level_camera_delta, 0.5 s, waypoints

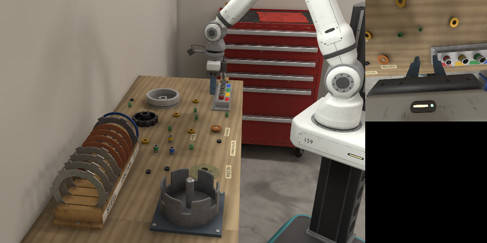R 116 571 1441, -1 100 0, 13 0 99, 31. Base. Camera 666, 0 44 90, 100 0 0

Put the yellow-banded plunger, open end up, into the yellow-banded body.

R387501327500500500500 B500500500
